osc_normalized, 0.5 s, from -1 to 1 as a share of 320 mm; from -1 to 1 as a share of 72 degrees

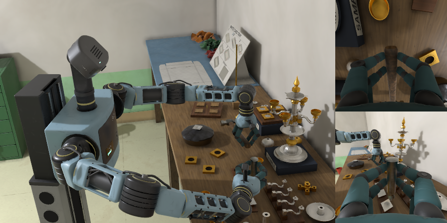R 609 -40 185, 26 97 -2, 97 -26 3, 14, tips 18 -14 131, 19 17 130, -19 16 130, -19 -15 130. L 597 346 61, 0 1 -100, -96 -27 -1, 19, tips 18 17 130, 19 -17 130, -19 -16 131, -19 19 131. Base. Camera 536 -1168 967, -16 88 -45, 99 14 -6

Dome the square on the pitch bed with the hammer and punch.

[0.000, 0.000, 0.000, 0.000, 0.000, 0.000, 1.00, 0.000, 0.000, 0.000, 0.000, 0.000, 0.000, 0.000, 0.000, 0.000, 0.000, 0.000, 0.000, 0.001, 0.001, -0.085, 0.004, 0.009, 0.000, 0.93, 0.000, 0.000, 0.000, 0.000, 0.000, 0.000, 0.000, 0.000, 0.000, 0.000, 0.000, 0.000, 0.000, 0.000, 0.000]
